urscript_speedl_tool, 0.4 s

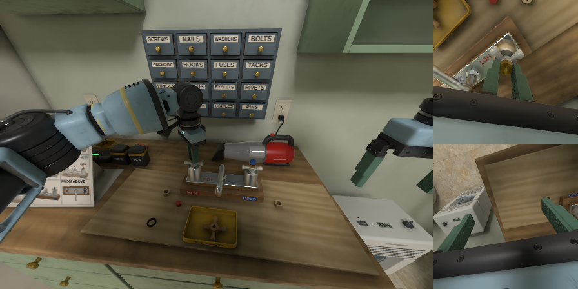R 340 211 196, 0 100 -1, -99 0 12, 110. L -81 307 398, -1 100 1, -54 -1 84, 20. Base. Head 7 32. Camera 455, 0 54 84, 100 0 0

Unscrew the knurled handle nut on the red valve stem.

speedl(in_tool([0.000, 0.000, 0.000, 0.00, 0.00, 0.00]), a=5) # right
rq_move(0) # right
speedl(in_tool([0.000, 0.000, -0.001, 0.01, -0.01, -2.08]), a=5) # left
rq_move(255) # left
set_base([0.000, 0.000, 0.000])
set_head([0.00, 0.00])
